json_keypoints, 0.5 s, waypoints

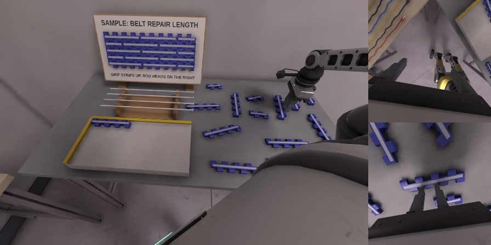R 268 -658 23, 0 0 -100, 71 -70 0, 26. L 270 300 371, 0 0 -100, 0 -100 0, 110. Base. Head -32 51. Camera 105 -40 483, 54 -33 -78, -53 -85 0
{"right": {"points": [268.8, -658.3, 142.8, 252.0, -642.0, 22.9, 284.6, -674.3, 22.7]}, "left": {"points": [270.0, 299.7, 490.7, 270.0, 234.7, 370.7, 270.0, 364.7, 370.7]}, "base": [0.0, 0.0, 0.000], "head": [-0.554, 0.889]}

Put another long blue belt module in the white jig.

{"right": {"points": [269.0, -658.4, 134.4, 252.4, -642.2, 14.5, 285.0, -674.4, 14.4]}, "left": {"points": [269.9, 299.8, 490.7, 269.9, 234.8, 370.7, 269.9, 364.8, 370.7]}, "head": [-0.552, 0.889]}
